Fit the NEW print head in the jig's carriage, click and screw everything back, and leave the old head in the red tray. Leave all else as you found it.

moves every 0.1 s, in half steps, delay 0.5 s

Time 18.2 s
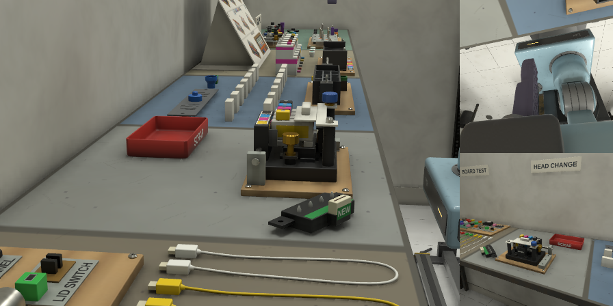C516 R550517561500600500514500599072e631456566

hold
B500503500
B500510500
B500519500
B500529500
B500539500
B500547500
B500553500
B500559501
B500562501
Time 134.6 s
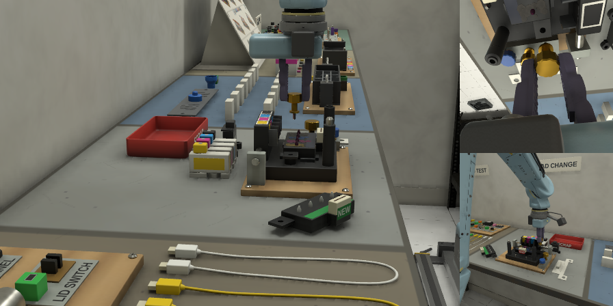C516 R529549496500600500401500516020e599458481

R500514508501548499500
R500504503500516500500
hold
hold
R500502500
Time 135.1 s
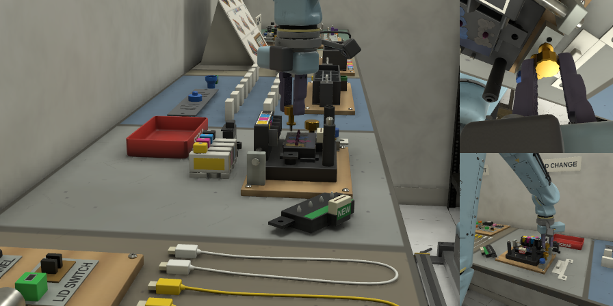C516 R528556501500600499450500587020e594460482

R500504500
R500506500
R500508500
R500508500
R500508500
R500508500
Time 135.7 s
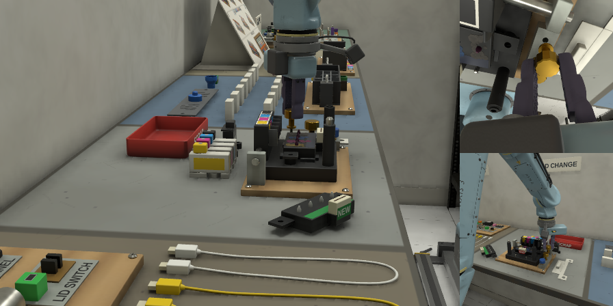C516 R528557502500600500463500593020e592460482

R500508500
R500508500
R500508500
R500506500
hold
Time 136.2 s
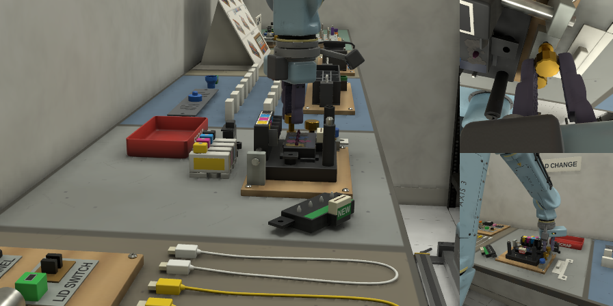C516 R528559502500600500463500593020e591461483

hold
R500502500500500500510
R500502500500500500507
hold
hold
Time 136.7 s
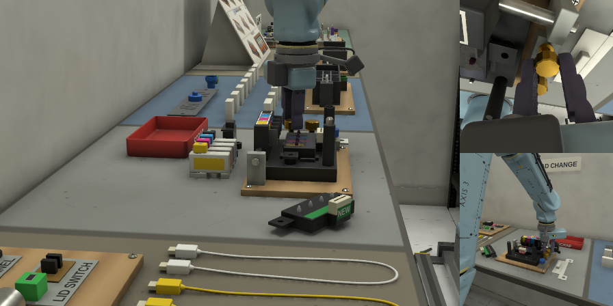C516 R528562502500600500463500593020e590461483

R500496500
R501474499
R503452494500496500500
R507454481500480500500
R513470464500456500495
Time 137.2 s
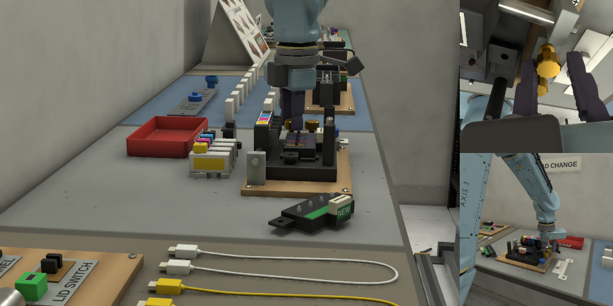C516 R528562502500600500463500593027e590461483

R521480440500424500500
R528482424500400500500
R528484421500396500500
R526490428500406500500
R518510451500436500500
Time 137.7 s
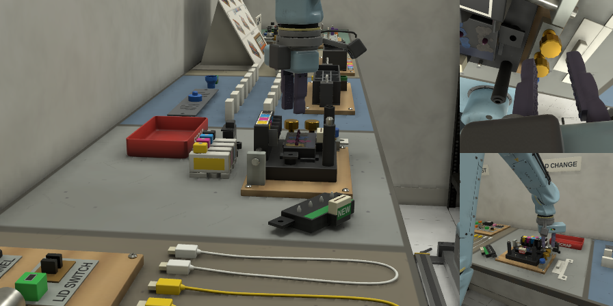C516 R529554500500600500457500590027e595459481

R507532478500468500500
R503546494
R500544497
R497530500
R496514501500500500478
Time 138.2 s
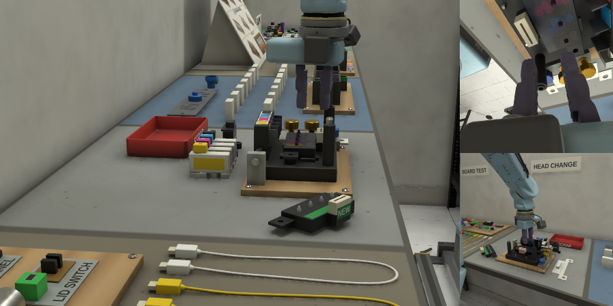C516 R536550481500600500404500528022e606457476

R497504503
hold
hold
R500500500
hold
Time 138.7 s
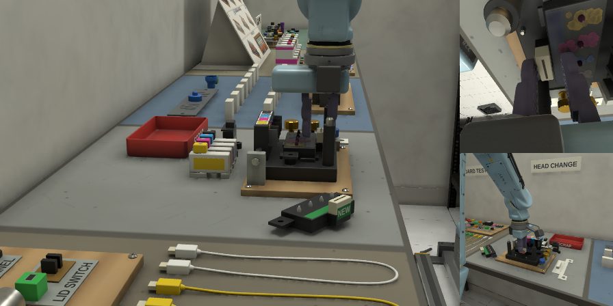C516 R537559478500600500401500514022e601458477

hold
hold
R500486500
R500468500
R500440500
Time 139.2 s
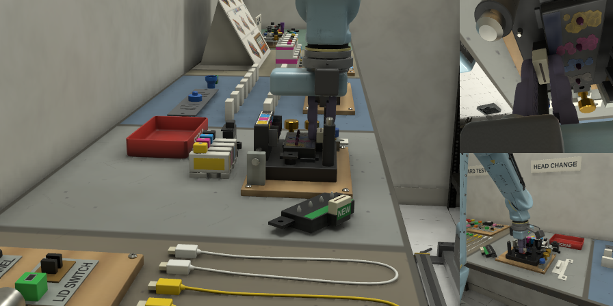C516 R536560479500600500401500514011e600458477

R497422500
R488428508
R473452521
R450484540499502499500
R429508556
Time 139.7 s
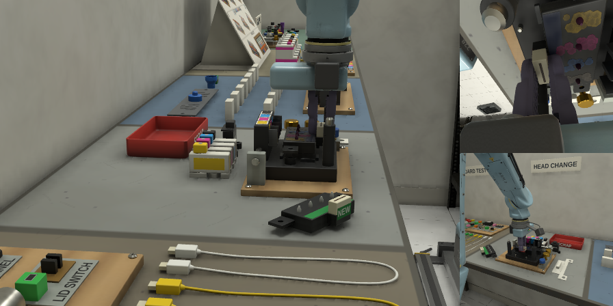C516 R536557479500600500401500514011e602457477

R415524566500502500500
R410526571e407528528
R409528572501502501500
R409528569501502501500
R409528572
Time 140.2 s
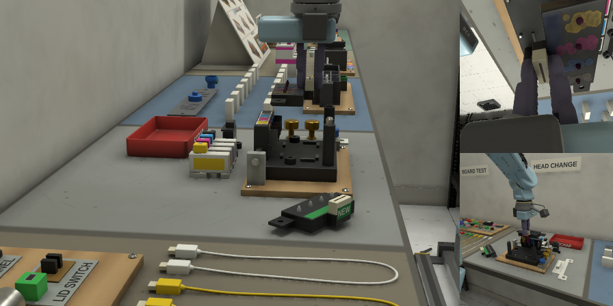C516 R530542483500600500401500515011e604457477

R409526572500502503500
R413526568
R420524561500502500500
R443522544500502500500
R468522527
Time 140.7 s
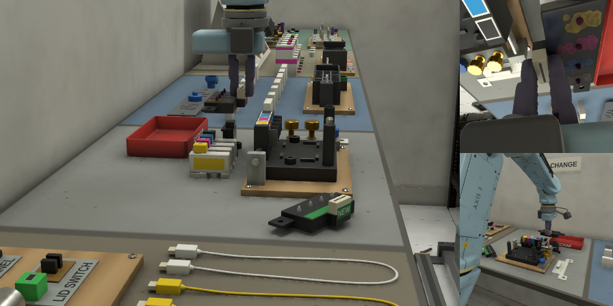C516 R506549501501600500401501516011e579466485

R485512511
hold
hold
R501500499
R500504500
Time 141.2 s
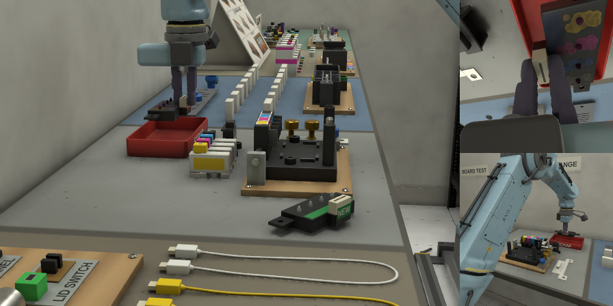C516 R484556518501600499402501518011e559480496

R500522500500498500500
R501542501500496500500
R503544500
R501532499
R500516500
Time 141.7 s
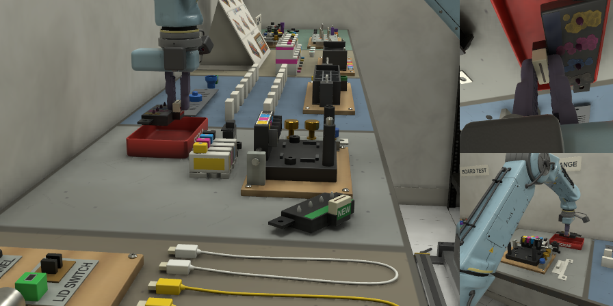C516 R482557519500600499402500518011e557482497

R499506501
hold
hold
R500502500500500500511
R501502499
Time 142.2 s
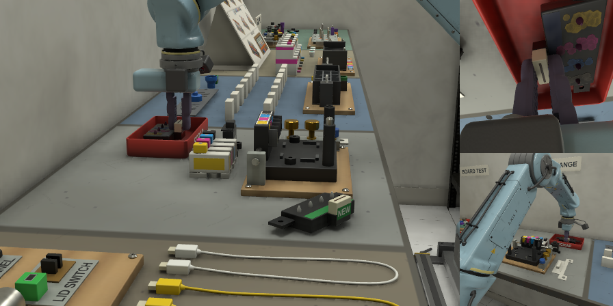C516 R483566519500600499401500516011e555484498

hold
hold
R500484500
R503458500
R510436491
R515428475500504500500
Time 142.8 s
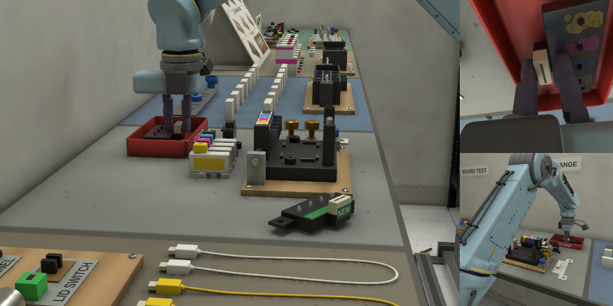C516 R483567519500600500401500517022e555484498

R525440450500508500500
R541466423500514500500
R553486404500518500500
R558498394500518500500
R558502391499518499500
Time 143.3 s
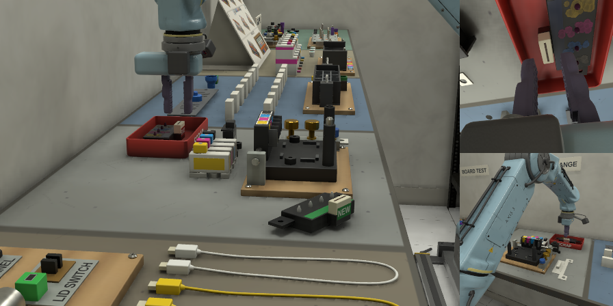C516 R484557518500600500401500517022e558481496

R559504390499520499500
R559504393500520500500
R558502391500520500500
R558502391499520499500
R558504391499518499500
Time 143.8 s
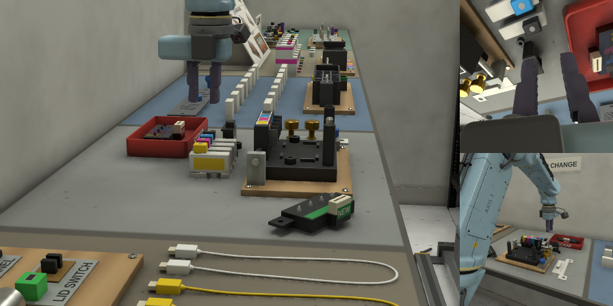C516 R497550494499600500405500531022e571470485

R558504391500518500500
R558502391501520499500
R559502393500520500500
R558504391499518499500
R553508401499518499500
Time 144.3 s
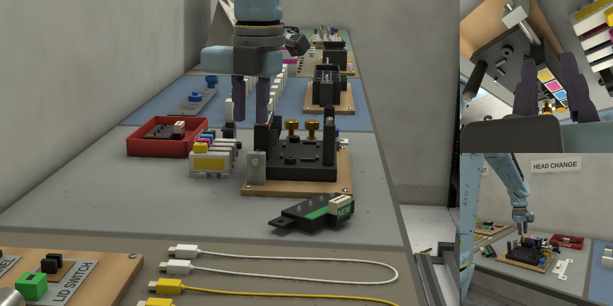C516 R514551465500600499412500548022e585462473

R542520421500514500500
R528532448500510500500
R514548474
R503544492
R501520499
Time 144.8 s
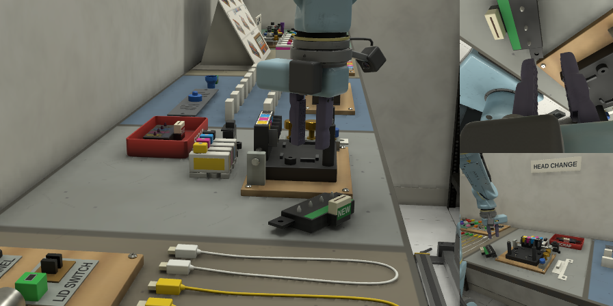C516 R530552436500600500422500563022e594460466

hold
hold
hold
R499518501
R499536501
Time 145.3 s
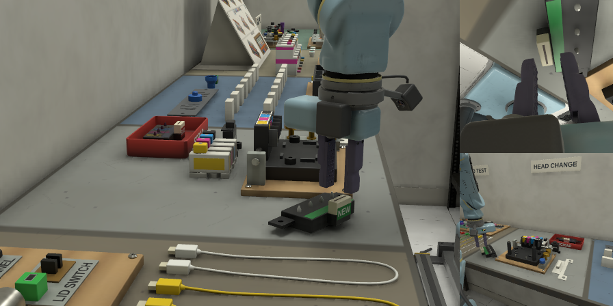C516 R536562426500600500426500567022e591461461

R497532503
R497514503
hold
hold
R500500500500500500478
hold
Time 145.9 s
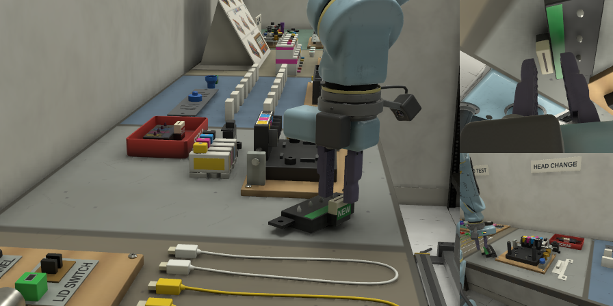C516 R535565426500600500426500567022e589462460

hold
R499500501
hold
hold
hold
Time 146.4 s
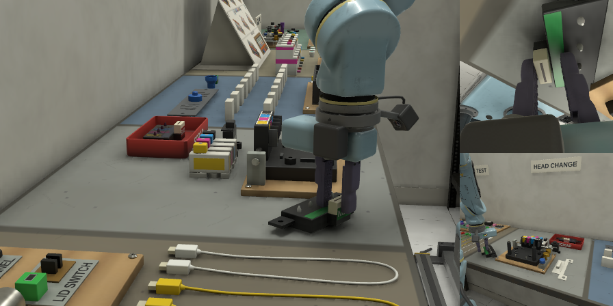C516 R535567426500600500426500567020e587463459

hold
R501480499
R501456499
R501426501
R500406506
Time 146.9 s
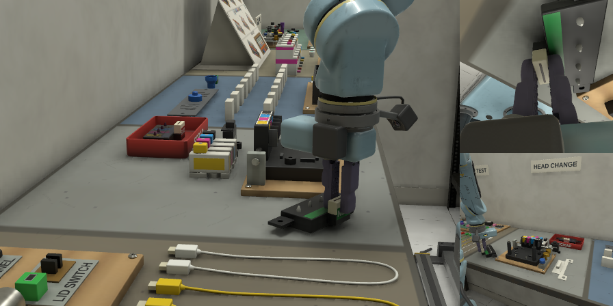C516 R535567427500600500426500567011e587463459

R502404520500494500500
R502420541500486500500
R503450578500474500500
R503478608500464500500
R504494623500460500500
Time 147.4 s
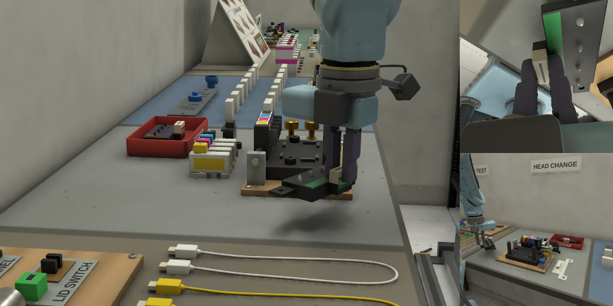C516 R535553427500600500426500567011e595460463

R505500628500458500500
R506502626500456500500
R505510619503458500500
R504536596503468500500
R501560564500478500500
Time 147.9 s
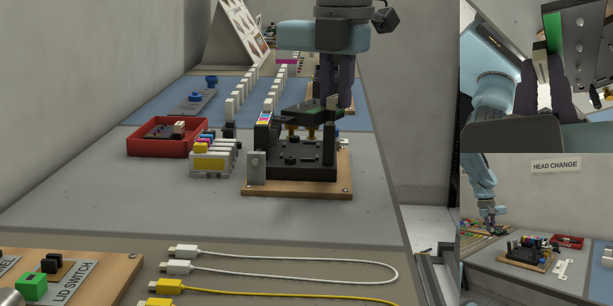C516 R535541446500600499413500550011e606457469

R500570530500488500500
R502566511
R501540501
hold
hold
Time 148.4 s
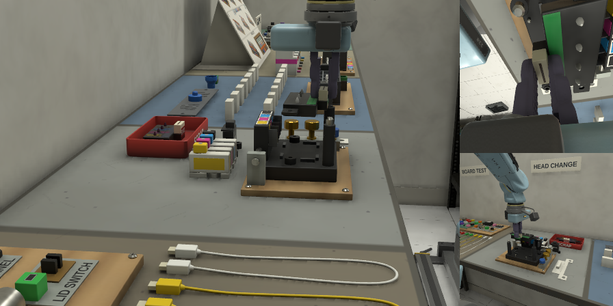C516 R536546476500600500402500517011e609456474

hold
R499500499
R499502499
R500506500
R500508500
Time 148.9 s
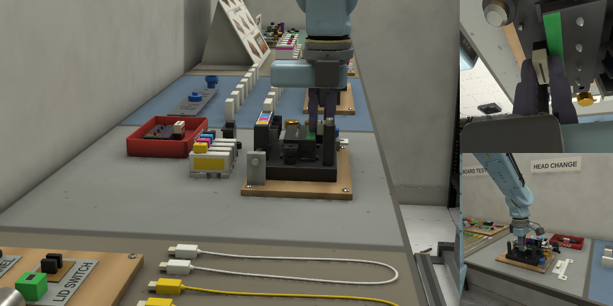C516 R536557479500600500401500514011e602457475

R500506500
R500506500
R501508499
R500508500
R500506500
hold
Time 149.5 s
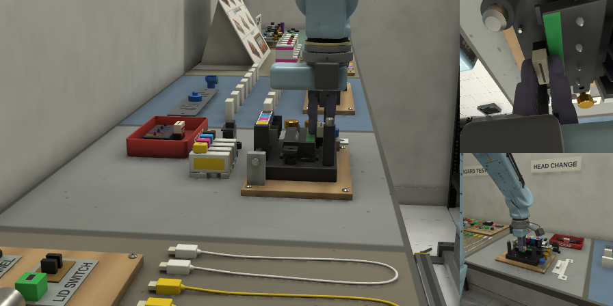C516 R536558479500600500401500514011e601458475

hold
R500500500
hold
hold
hold
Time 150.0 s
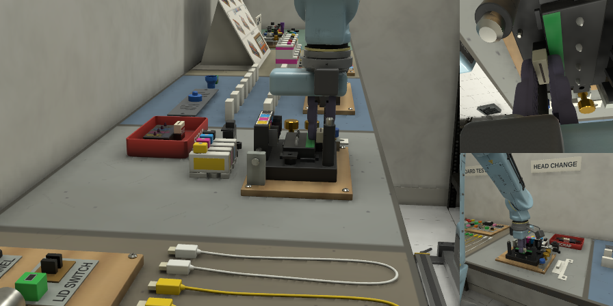C516 R536560479500600500401500514011e600458475

R500500500500500500511
R501502501
R503502500
hold
R501490499
R501468499
R501452501500504500500
R498454510500512500500
R492468524500530500500
